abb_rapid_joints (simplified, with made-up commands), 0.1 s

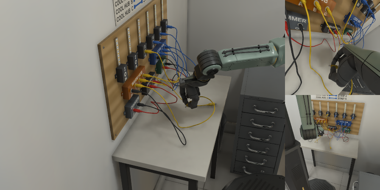R joints -55 -9 101 -32 -88 85, 358 225 89, -7 5 -100, 87 -49 -9, 0, tips 20 46 128, 25 69 131, 8 54 75, -14 52 68. Torso joints 801. Base. Camera -223 1052 780, 61 -59 -53, -72 -69 -6
MoveAbsJ [-55.3,-9.3,100.6,-31.9,-88.1,85.0], v10, fine, tool0;
g_MoveTo 0.0;
Set_thumb [20.4,45.6,127.6];
Set_index [25.1,69.5,131.1];
Set_middle [8.3,53.7,75.4];
Set_ring [-13.6,52.1,67.6];
Set_torso [801.0];
Set_base [0.0,0.0,0.0];

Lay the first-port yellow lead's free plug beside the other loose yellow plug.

MoveAbsJ [-56.7,-11.4,95.3,-34.2,-81.2,78.7], v300, fine, tool0;
g_MoveTo 0.1;
Set_thumb [25.0,63.3,117.4];
Set_index [28.2,49.8,118.4];
Set_middle [8.2,53.7,75.3];
Set_base [0.1,0.0,0.0];
